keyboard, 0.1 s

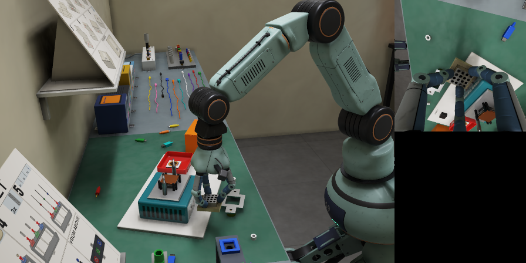R 13 565 818, 0 100 -1, -97 0 22, 34, tips 0 -22 145, 24 12 146, -24 12 146. Base. Camera 1469, -2 42 91, 100 4 0

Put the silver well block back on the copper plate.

> a11 r15 w11 x15
